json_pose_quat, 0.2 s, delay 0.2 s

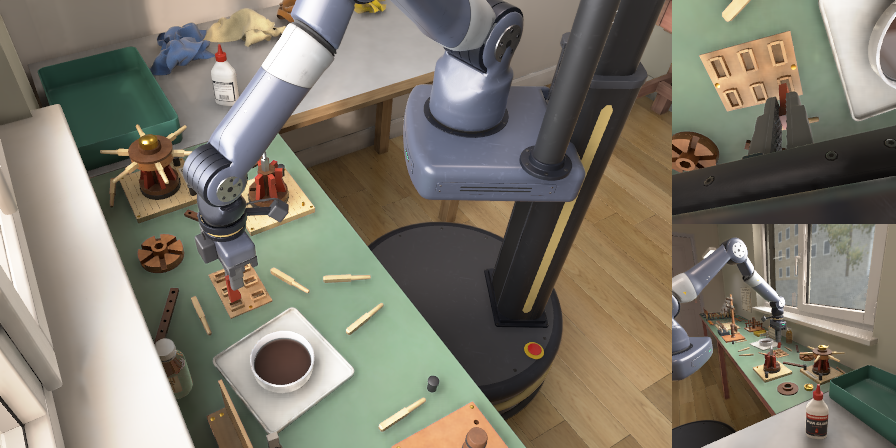R 474 358 73, 0 1 -100, -55 84 1, 8. Base. Camera 302 968 833, 1 -70 -72, -100 -2 1
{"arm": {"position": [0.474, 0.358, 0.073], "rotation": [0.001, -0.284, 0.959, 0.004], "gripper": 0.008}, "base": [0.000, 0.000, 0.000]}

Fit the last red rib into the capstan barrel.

{"arm": {"position": [0.477, 0.333, 0.088], "rotation": [-0.002, -0.417, 0.909, 0.008], "gripper": 0.000}}
